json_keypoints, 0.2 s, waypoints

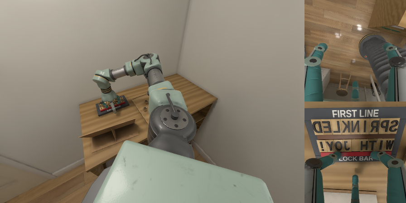R 449 -485 890, 3 -4 -100, -97 -25 -2, 81, tips 0 -47 146, 43 26 146, -42 24 147. L 420 164 1089, 0 0 -100, 0 -100 0, 142, tips 0 82 147, 71 -41 147, -71 -41 147. Base. Head -74 43. Camera 40 -75 1412, 20 -70 -68, -96 -27 0
{"right": {"points": [445.0, -480.3, 1009.9, 497.6, -472.2, 891.0, 399.7, -497.9, 889.1], "thumb": [0.0, -47.0, 146.4], "index": [42.8, 25.9, 146.5], "middle": [-42.2, 24.4, 146.6]}, "left": {"points": [419.8, 164.8, 1208.9, 420.0, 83.4, 1089.0, 419.9, 245.5, 1088.7], "thumb": [0.0, 82.0, 146.6], "index": [71.1, -41.1, 146.5], "middle": [-71.1, -41.0, 146.5]}, "base": [0.0, 0.0, 0.000], "head": [-1.292, 0.751]}

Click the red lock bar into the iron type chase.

{"right": {"points": [445.1, -484.1, 988.6, 496.5, -470.6, 868.6, 394.2, -498.5, 868.5], "thumb": [0.0, -58.5, 147.4], "index": [41.9, 17.4, 148.5], "middle": [-42.6, 24.5, 146.6]}, "left": {"points": [422.2, 162.6, 1208.5, 422.1, 81.6, 1088.4, 422.0, 243.7, 1088.5]}, "base": [0.1, 0.1, 0.000]}
